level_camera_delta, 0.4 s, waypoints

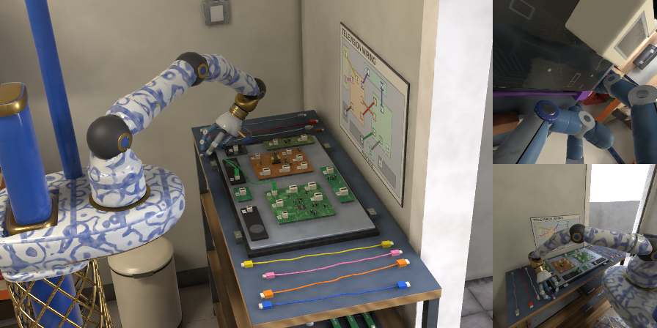R -187 1045 1963, -63 75 -21, -71 -66 -24, 38, tips 0 28 102, 22 13 146, -23 13 146. Base. Camera 1053, -3 49 87, 100 6 0

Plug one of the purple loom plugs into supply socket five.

R500500500500500500473i486492501m514492501 B500500500
